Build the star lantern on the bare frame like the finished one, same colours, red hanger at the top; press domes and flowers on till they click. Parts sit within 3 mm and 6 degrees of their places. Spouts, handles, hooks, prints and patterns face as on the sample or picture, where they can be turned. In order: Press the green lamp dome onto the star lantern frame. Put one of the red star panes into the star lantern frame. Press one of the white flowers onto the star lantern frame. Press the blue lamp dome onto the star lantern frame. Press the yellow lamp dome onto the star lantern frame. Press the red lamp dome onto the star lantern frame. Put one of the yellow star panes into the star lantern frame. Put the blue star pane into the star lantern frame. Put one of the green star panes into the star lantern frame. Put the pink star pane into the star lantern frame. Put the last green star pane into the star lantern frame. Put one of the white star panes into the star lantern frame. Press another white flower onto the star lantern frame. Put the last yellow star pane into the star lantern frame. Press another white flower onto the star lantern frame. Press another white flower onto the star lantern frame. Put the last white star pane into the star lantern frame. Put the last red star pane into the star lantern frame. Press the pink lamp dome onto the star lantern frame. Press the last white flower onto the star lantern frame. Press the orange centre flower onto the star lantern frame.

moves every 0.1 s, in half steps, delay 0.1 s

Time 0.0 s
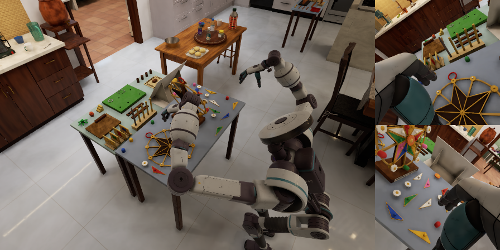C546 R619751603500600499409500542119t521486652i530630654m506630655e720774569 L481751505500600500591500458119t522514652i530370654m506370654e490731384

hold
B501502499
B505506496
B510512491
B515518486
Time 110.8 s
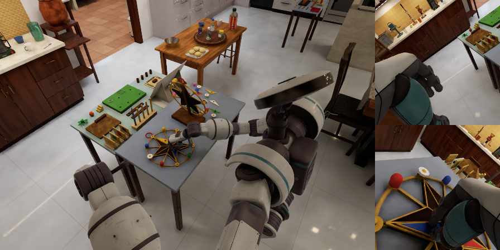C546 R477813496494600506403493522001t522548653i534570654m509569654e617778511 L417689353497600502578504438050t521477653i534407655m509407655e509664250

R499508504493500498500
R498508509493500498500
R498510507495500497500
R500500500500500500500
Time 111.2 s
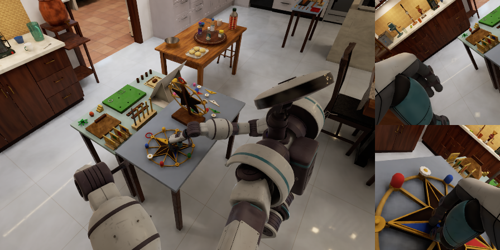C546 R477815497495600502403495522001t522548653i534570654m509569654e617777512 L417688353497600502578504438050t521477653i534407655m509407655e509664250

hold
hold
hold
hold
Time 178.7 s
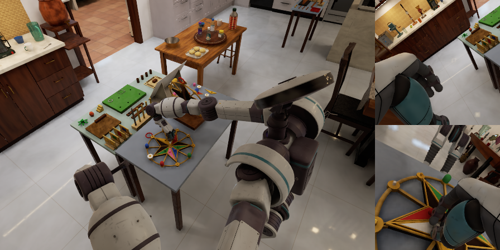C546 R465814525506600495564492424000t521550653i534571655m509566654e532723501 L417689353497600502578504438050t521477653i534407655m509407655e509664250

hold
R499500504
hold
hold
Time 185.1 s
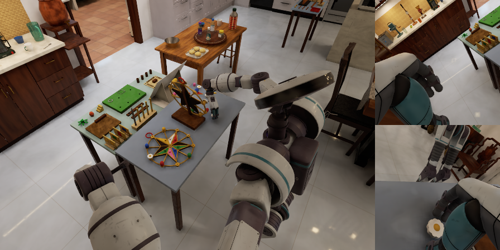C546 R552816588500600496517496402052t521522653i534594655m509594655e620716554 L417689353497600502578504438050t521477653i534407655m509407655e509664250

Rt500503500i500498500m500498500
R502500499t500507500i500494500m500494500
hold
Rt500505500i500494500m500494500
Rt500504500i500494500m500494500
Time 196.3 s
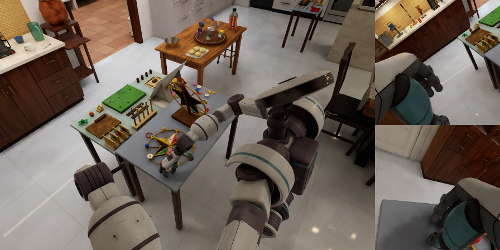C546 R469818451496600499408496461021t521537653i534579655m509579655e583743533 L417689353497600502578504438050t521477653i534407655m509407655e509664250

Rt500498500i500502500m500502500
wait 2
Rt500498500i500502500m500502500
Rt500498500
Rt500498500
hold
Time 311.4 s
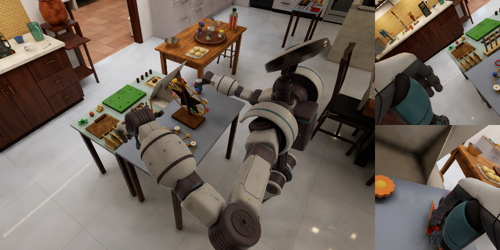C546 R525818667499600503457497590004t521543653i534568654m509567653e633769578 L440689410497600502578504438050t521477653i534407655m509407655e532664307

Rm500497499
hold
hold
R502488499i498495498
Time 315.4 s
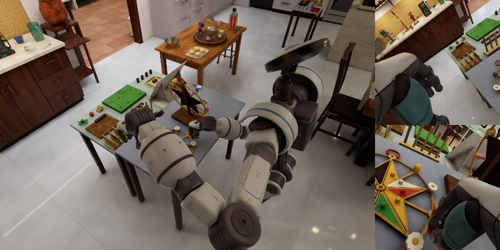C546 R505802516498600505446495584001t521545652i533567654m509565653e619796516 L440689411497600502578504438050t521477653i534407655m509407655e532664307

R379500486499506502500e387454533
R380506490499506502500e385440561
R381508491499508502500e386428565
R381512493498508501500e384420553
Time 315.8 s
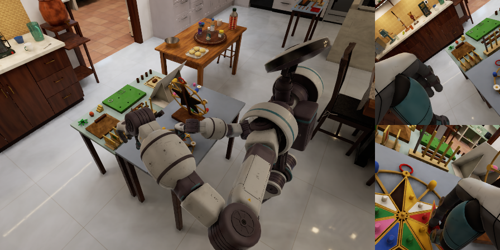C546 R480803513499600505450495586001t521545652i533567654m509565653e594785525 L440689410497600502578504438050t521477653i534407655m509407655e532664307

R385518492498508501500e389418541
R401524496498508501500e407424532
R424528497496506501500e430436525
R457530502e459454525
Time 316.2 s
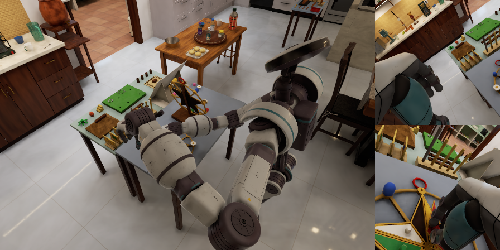C546 R458807511500600505455496589001t521545652i533567654m509565653e574769530 L439689410497600502578504438050t521477653i534407655m509407655e532664307

R482530503497502503500e482472524
R499522504e497490520
hold
hold
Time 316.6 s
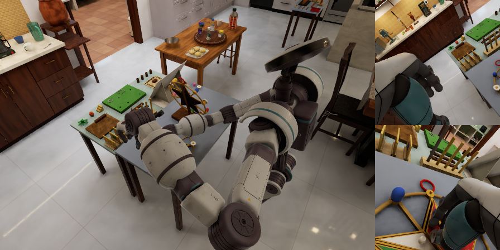C546 R454812511499600504456496590001t521545652i533567654m509565653e572765534 L440689411497600502578504438050t521477653i534407655m509407655e532664307

hold
hold
R500500500
hold
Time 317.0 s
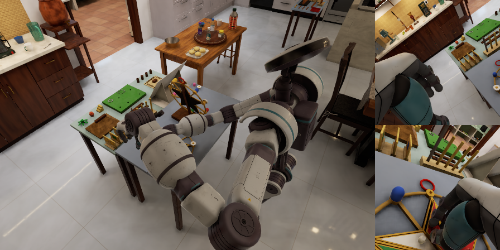C546 R454812511499600503456497590001t521545652i533567654m509565653e572765534 L440689411497600502578504438050t521477653i534407655m509407655e532664307

R500498500
R500498500
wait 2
Rt500506498
R499502502498498494500e491490505
R497506503495496489500e484480509
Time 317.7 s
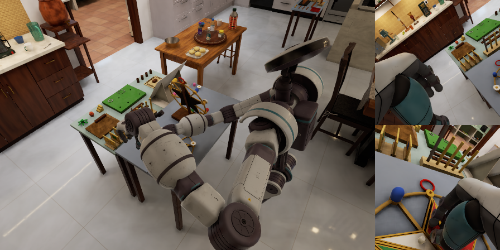C546 R454811511499600503456497590001t521545652i533567654m509565653e571765534 L440689410497600502578504438050t521477653i534407655m509407655e532664307

R495506504495496491500e484478511
R497510503e491484511
R495506506498500499500e493488511
R493504506e492488509
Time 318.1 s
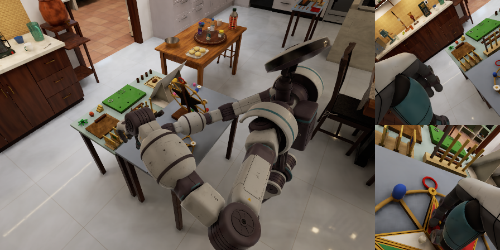C546 R454813512504600501454501589001t521545652i533567654m509565653e569761536 L440689411497600502578504438050t521477653i534407655m509407655e532664307

R492502509e492488509
R493502506501500502500e495490510
R499504502504500505500e500494513
R503508497504500507500e504496513
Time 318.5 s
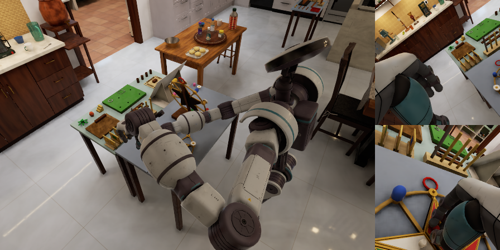C546 R452813513503600501455501589001t521544652i533567654m509565653e568759538 L440689410497600502578504438050t521477653i534407655m509407655e532664307

R507510494504500505500e503498512
R500500500499500498500e499502496
hold
hold
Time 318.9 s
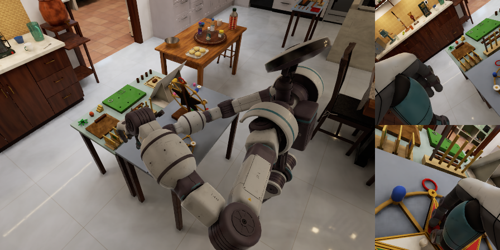C546 R452814513502600502455499589001t521545652i533567654m509565653e568759539 L440689411497600502578504438050t521477653i534407655m509407655e532664307

hold
hold
hold
R500498500501500502500
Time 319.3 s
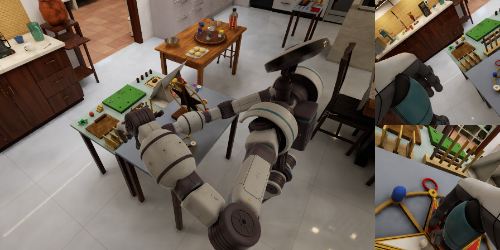C546 R452814513502600502454499589001t521545652i533567654m509565653e568759539 L440689410497600502578504438050t521477653i534407655m509407655e532664307

R500494500e498488513
R502490499501500502500e496484520
R505488496499502502500e497484520
R508494493499502504500e501492516
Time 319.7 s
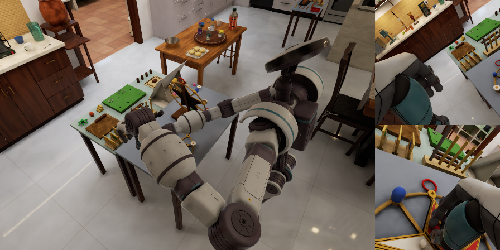C546 R452812513500600503455498589001t521545652i533567654m509565653e568757542 L440689410497600502578504438050t521477653i534407655m509407655e532664307

R508496493499502504500e501490516
R507500496e498488515
Re495486512
hold
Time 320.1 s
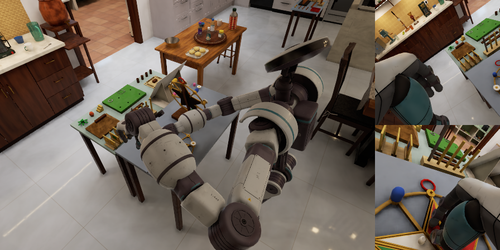C546 R454812512498600502456497590001t521545652i533567654m509565653e567755545 L440689410497600502578504438050t521477653i534407655m509407655e532664307

hold
hold
R500500500497500497500
R498502501495502491500e485484500
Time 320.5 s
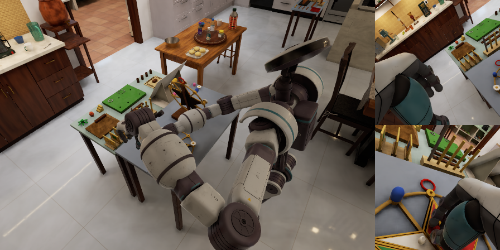C546 R454812512498600502456498590001t521545652i533567654m509565653e567754545 L440689411497600502578504438050t521477653i534407655m509407655e532664307

R496504501495502489500e482476501
R496508501496502493500e485478505
R497508503e492484507
R495506506e493488506
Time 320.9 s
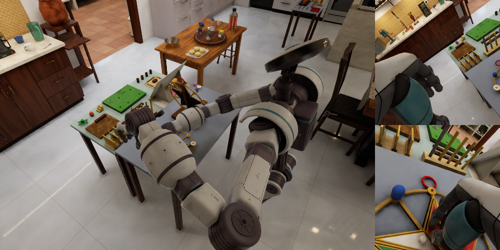C546 R454813512504600498457503590001t521545652i533567654m509565653e564750545 L440689410497600502578504438050t521477653i534407655m509407655e532664307

R492500509e493486506
R492500509e493488504
R495504504501500504500e496490507
R501508498504500505500e500492508
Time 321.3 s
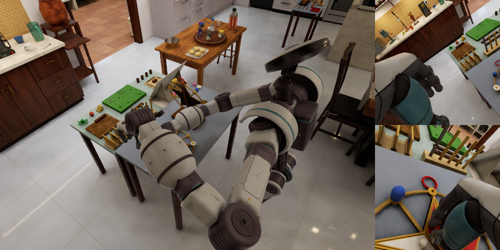C546 R452813514504600498457503590001t521545652i533567654m509565653e563748547 L440689411497600502578504438050t521477653i534407655m509407655e532664307

R505508494504500507500e502498508
R505508494504500505500t501504499i499496499
R505510494503500503500t501503500i500496499m500499499
R500500500500500500500
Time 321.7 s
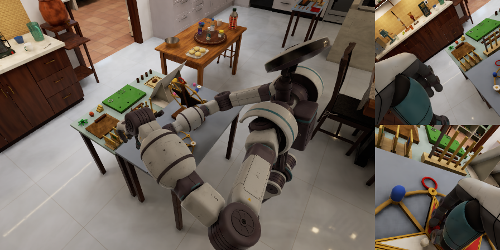C546 R453815513500600501457499590001t521545652i533568654m509566653e563748547 L440689411497600502578504438050t521477653i534407655m509407655e532664307

Rt501504500m500498499
hold
Rt501505499i498495499m500497499
Ri498494499
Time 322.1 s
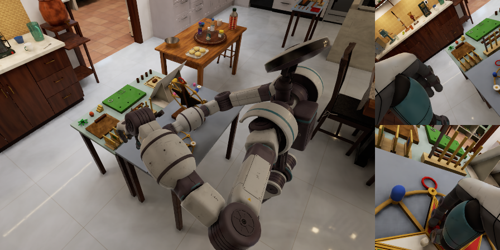C546 R453815513500600501457499590001t521545653i534567654m509566653e563748548 L440689411497600502578504438050t521477653i534407655m509407655e532664307

hold
Rm500497499
Rt500503499i500498499m500499499
Rt500501500i500501500m500501500
Rt500499500
Ri500501500m500501500
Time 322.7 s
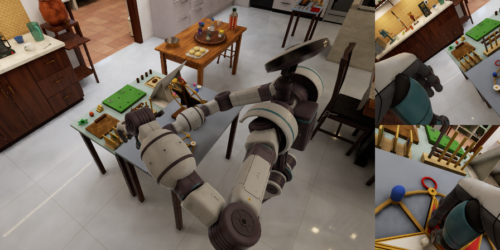C546 R453815513500600501457499590003t521544653i534568655m509567653e563748548 L440689410497600502578504438050t521477653i534407655m509407655e532664307

Rt500499500i500502500m500501500
Rt500497500i500503500m500503500
Rt500494500i500507500m500508500
Rt501492500i500510500m500510501
Rt501492501i500509500m500508501
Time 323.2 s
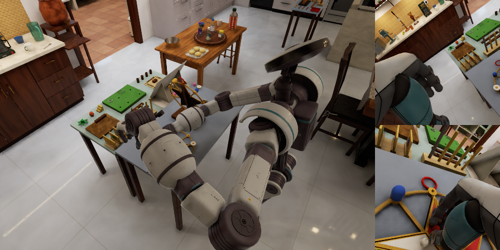C546 R453815513500600501457499590012t521541652i534574654m509574653e563748548 L440689411497600502578504438050t521477653i534407655m509407655e532664307

Rt501493501m500503501
R500492500t500495501i500499500m500499500e494486508
R500478500t500493500i500501500m500502500e489468518
R507452502499496498500t500491500i500504500m500506500e493460533
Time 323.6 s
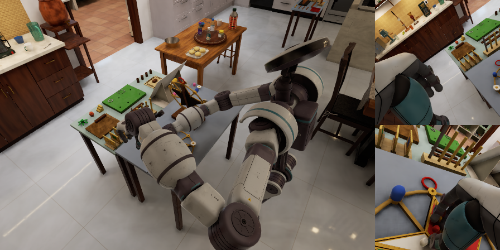C546 R453813513500600501457499590023t521534653i534578654m509577654e562745549 L440689410497600502578504438050t521477653i534407655m509407655e532664307

R520432504497492497500t500493500i500508500m500509500e505464546
R536414508495486497500t500494500i500509500m500510500e520468561
R548402513493482496500t500497500e530466573
R556396515492478494500t500499500e537462577
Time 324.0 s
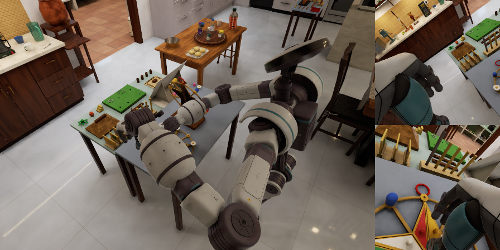C546 R459796514501600498450502586042t521526653i534588654m509588654e565738561 L440689410497600503578504438050t521477653i534407655m509407655e532664307

R561398515492476494500t500501500e539462574
R563398515494476493500e540460572
R563400517494476493500e541458567
R566402518494474493500e544458564
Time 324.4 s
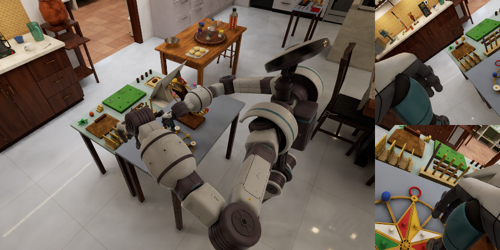C546 R471776517505600494436507576042t521526653i534589654m509589654e573730576 L440689411497600502578504438050t521477653i534407655m509407655e532664307

R567402522494474493500e545456562
R571408523493476492500e547458559
R572408525493476492500e547458555
R572410527496476493500e551458554
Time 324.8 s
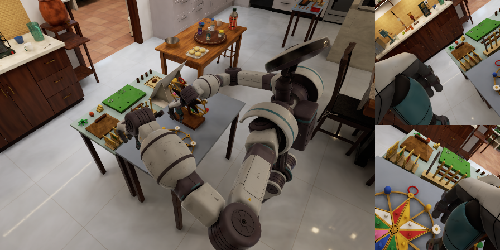C546 R486757522510599492424513564042t521527653i534589654m509589654e583721588 L440689411497600502578504438050t521477653i534407655m509407655e532664307

R574410530496476495500e555456553
R577416534496476495500
R578416539496478495500
R580422543499478496500
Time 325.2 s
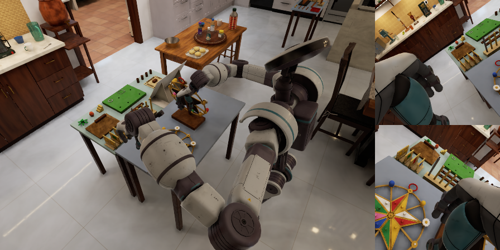C546 R501739528513599492415516550042t521527653i534589654m509589654e595713599 L440689410497600502578504438050t521477653i534407655m509407655e532664307

R581428549499478498500
R582436557499480498500
R584442565500482500500e603464545
R580452574501484502500
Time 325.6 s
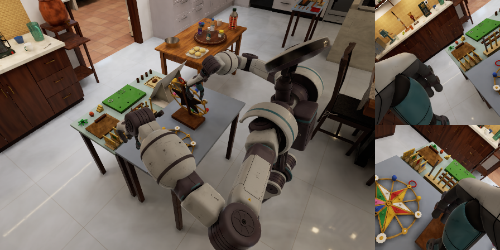C546 R517726539514599494409515538042t521527653i534589654m509589654e613706608 L440689410497600503578504438050t521477653i534407655m509407655e532664307

R579464583503486503500
R570482594501488504500
R561496601502490506500
R548514607502494508500
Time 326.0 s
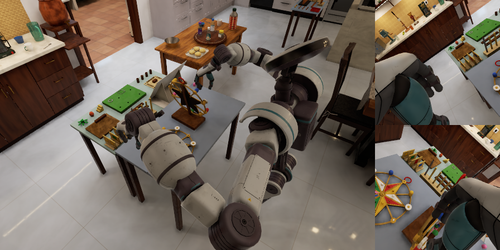C546 R532721558511599496405511529042t521527653i534589654m509589654e640704614 L440689410497600503578504438050t521477653i534407655m509407655e532664307

R536526608503500510500e625500500
R525540607502504508500e611500494
R517548606504506507500
R508554606504508507500
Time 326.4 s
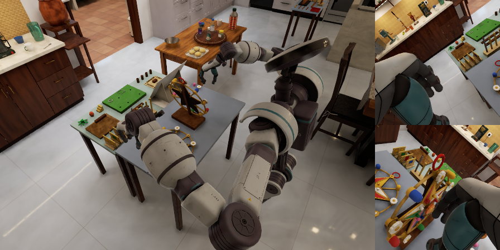C546 R537728580505600498405505531042t521527653i534589654m509589654e663704614 L440689410497600503578504438050t521477653i534407655m509407655e532664307

R503558603502512508500
R497558603502514508500
R495560602504516507500
R492564598504518505500
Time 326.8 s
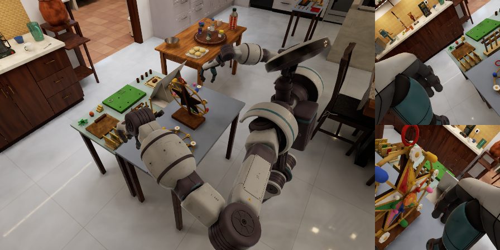C546 R537740602500600500408500539042t521527653i534589654m509589654e673707611 L440689411497600502578504438050t521477653i534407655m509407655e532664307

R489566597504520505500
R485566598503522503500e501516498
R483566597503524503500
R480566596503524503500
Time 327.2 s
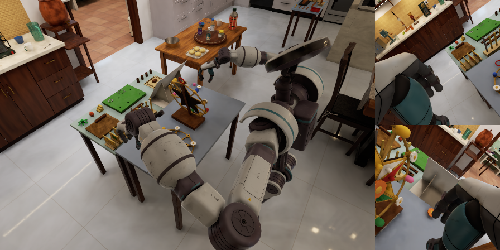C546 R535753622498600501415498552042t521527653i534589654m509589654e673710611 L440689410497600502578504438050t521477653i534407655m509407655e532664307

R480566596503526503500
R478568596502528501500
R476568597504528501500
R476568595504530501500
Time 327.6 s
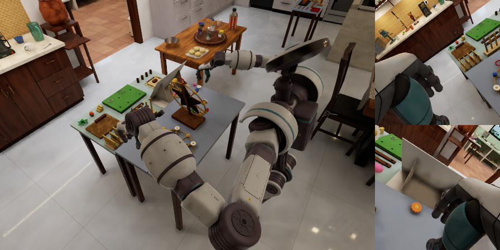C546 R531767642498600502426497567042t521527653i534589654m509589654e667717610 L440689410497600502578504438050t521477653i534407655m509407655e532664307

R476568595502530501500e447530497
R473568593502530499500e439528497
R473566593502532499500e430530496
R471568594502532499500e424534491
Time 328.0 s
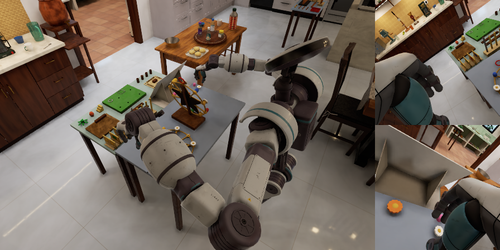C546 R526781662499600503442497581042t521527653i534589654m509589654e655723609 L440689411497600502578504438050t521477653i534407655m509407655e532664307

R471568594502532501500e417530487
R471568592502532501500e408528485
R471568592502534499500e397524483
R470572590502534499500e385520478
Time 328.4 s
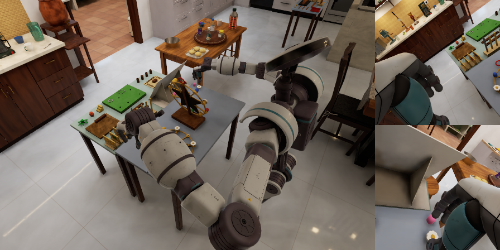C546 R522795681500600503461498592042t521527653i534589654m509589654e637728606 L440689410497600502578504438050t521477653i534407655m509407655e532664307

R470566588502532499500
R474556574502528499500
R478548552502522499500
R484530530
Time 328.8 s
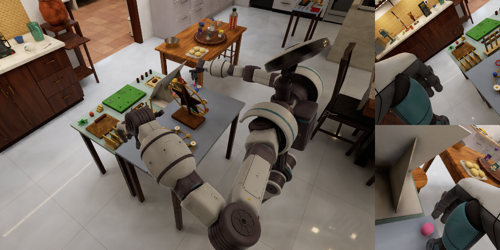C546 R517808696501600501480499598042t521527653i534589654m509589654e612729600 L439689411497600502578504438050t521477653i534407655m509407655e532664307

R491510511504506501500
R496500501
hold
hold
